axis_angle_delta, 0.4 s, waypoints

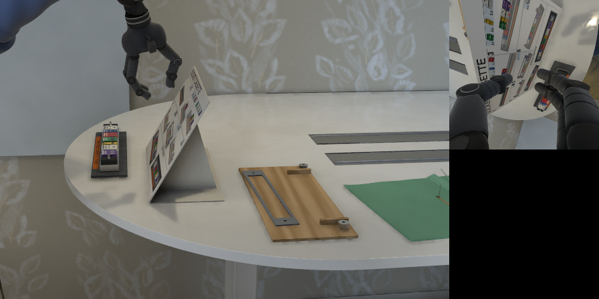R 601 -64 1322, 30 17 -94, -95 16 -28, 45, tips 0 -34 176, 15 34 179, -15 33 178. Base. Camera 25 -1664 1728, 41 85 -32, 90 -43 2

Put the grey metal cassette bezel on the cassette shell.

position: 9.6 -9.7 7.2; rotation: -0.52 -0.74 -0.44 7.2; gripper: 4.6; thumb: 0.0 0.0 0.0; index: 0.0 0.0 0.0; middle: 0.0 0.0 0.0
base: 0.0 0.0 0.0
